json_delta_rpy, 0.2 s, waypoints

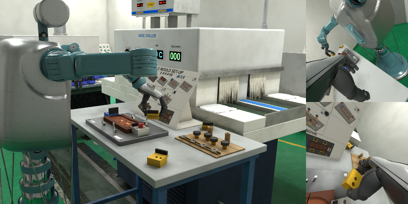R 455 -256 105, -1 0 -100, 78 -62 -1, 47, tips 15 16 124, 21 78 125, 4 79 125. L 316 321 154, 0 0 -100, 18 98 0, 68, tips 15 -5 125, 21 -88 125, 4 -88 125. Base. Camera -230 -1279 442, 54 81 -23, 83 -55 1

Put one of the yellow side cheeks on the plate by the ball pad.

{"right": {"position": {"x": 11.2, "y": 25.0, "z": 0.2}, "rotation": {"roll": -0.2, "pitch": -0.4, "yaw": -18.0}, "grip": 0.34, "thumb": {"thumb_x": 0.9, "thumb_y": 13.4, "thumb_z": -1.9}, "index": {"index_x": -0.3, "index_y": -8.7, "index_z": -1.0}, "middle": {"middle_x": 0.0, "middle_y": -4.6, "middle_z": -0.9}}, "left": {"position": {"x": -0.7, "y": 0.0, "z": -0.4}, "rotation": {"roll": -0.1, "pitch": 0.0, "yaw": 0.0}, "thumb": {"thumb_x": 0.1, "thumb_y": 0.5, "thumb_z": 0.0}, "index": {"index_x": -0.1, "index_y": -0.2, "index_z": 0.1}, "middle": {"middle_x": 0.1, "middle_y": 0.1, "middle_z": 0.0}}, "base": {"forward": 0.0, "left": 0.1, "turn_left": 0.0}}
